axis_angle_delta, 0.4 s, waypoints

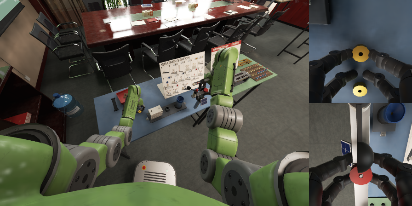R 596 -287 273, -1 0 -100, 86 51 -1, 16, tips 18 -15 145, 18 17 145, -18 17 145, -18 -16 145. L 559 192 15, 0 0 -100, -51 86 0, 20, tips 19 18 146, 18 -18 146, -18 -12 144, -18 12 144. Base. Camera 106 6 808, 56 6 -83, 10 -99 0

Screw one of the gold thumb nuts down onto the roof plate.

right position: 0.0 0.0 0.1; gripper: 0.2; thumb: 0.0 3.8 -2.5; index: -0.1 -5.3 -4.6; middle: -0.1 -5.2 -4.2; ring: -0.1 5.1 -4.4
left position: -0.1 -0.1 0.6; rotation: 0.21 0.02 0.98 1.3; gripper: 0.5; thumb: 0.0 -1.8 -0.7; index: 0.0 2.4 -1.0; middle: 0.0 1.8 -0.7; ring: 0.0 -1.7 -0.7
